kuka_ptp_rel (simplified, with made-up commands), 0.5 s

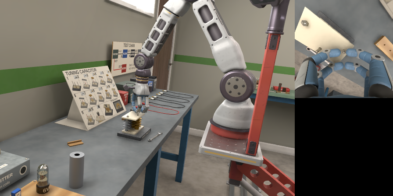R joints 10 27 126 0 27 41, 677 -72 92, 1 0 -100, 64 -77 0, 11, tips 19 -14 130, 18 13 131, -18 9 130, -18 -9 130. Torso joints 482. Base. Camera 282 1070 442, 29 -93 -22, -94 -32 9

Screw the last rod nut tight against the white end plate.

PTP_REL {A1 0.17, A2 1.54, A3 -3.39, A4 -0.27, A5 1.89, A6 -63.78}
GRIP(15.1)
SET_thumb({thumb_x -1.0, thumb_y 1.4, thumb_z 0.0})
SET_index({index_x 0.0, index_y 0.5, index_z -1.0})
SET_middle({middle_x 0.0, middle_y 2.4, middle_z 0.0})
SET_ring({ring_x 0.0, ring_y -2.4, ring_z 0.0})
